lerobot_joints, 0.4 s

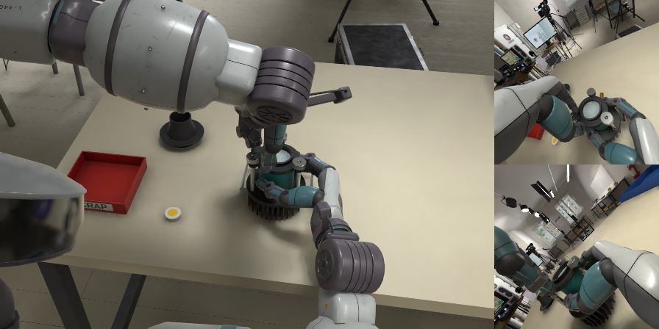R joints 34 13 14 130 -137 51 -117, 696 -242 71, 57 80 -20, 82 -58 3, 58, tips 26 19 153, 31 97 154, 7 97 154. L joints 144 3 -101 100 75 -96 120, 671 -208 137, 0 0 -100, -91 -42 0, 12, tips 24 -37 153, 24 -85 155, 9 -54 93. Torso joints 291. Base. Camera -40 -234 746, 75 5 -66, 7 -100 0
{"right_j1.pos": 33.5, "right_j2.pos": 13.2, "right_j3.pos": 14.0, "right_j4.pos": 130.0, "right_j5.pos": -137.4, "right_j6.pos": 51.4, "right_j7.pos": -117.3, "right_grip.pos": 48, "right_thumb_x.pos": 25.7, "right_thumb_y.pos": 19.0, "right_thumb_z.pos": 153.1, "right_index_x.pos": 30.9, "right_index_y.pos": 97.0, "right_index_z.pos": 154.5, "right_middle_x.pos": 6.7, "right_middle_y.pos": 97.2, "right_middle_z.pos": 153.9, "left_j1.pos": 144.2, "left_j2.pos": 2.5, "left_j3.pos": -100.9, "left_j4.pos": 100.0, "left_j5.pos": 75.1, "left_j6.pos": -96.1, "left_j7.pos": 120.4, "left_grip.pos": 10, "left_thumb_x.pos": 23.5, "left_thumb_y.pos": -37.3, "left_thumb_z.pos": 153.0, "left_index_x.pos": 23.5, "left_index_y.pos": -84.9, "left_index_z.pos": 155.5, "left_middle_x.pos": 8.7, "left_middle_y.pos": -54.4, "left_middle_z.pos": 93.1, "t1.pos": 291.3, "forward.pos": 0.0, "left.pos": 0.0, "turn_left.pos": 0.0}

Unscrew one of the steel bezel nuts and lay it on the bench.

{"right_j1.pos": 33.5, "right_j2.pos": 13.0, "right_j3.pos": 13.9, "right_j4.pos": 129.3, "right_j5.pos": -137.6, "right_j6.pos": 52.0, "right_j7.pos": -116.9, "right_grip.pos": 36, "right_thumb_x.pos": 24.7, "right_thumb_y.pos": 59.7, "right_thumb_z.pos": 142.0, "right_index_x.pos": 29.0, "right_index_y.pos": 69.1, "right_index_z.pos": 148.4, "right_middle_x.pos": 5.9, "right_middle_y.pos": 81.9, "right_middle_z.pos": 150.4, "left_j1.pos": 144.7, "left_j2.pos": 5.4, "left_j3.pos": -101.6, "left_j4.pos": 103.0, "left_j5.pos": 75.3, "left_j6.pos": -95.6, "left_j7.pos": 120.7, "left_grip.pos": 10, "left_thumb_x.pos": 21.5, "left_thumb_y.pos": -34.7, "left_thumb_z.pos": 153.0, "left_index_x.pos": 22.9, "left_index_y.pos": -78.6, "left_index_z.pos": 153.8, "left_middle_x.pos": 8.7, "left_middle_y.pos": -54.4, "left_middle_z.pos": 93.1, "t1.pos": 290.7, "forward.pos": -0.1, "left.pos": -0.1, "turn_left.pos": 0.0}
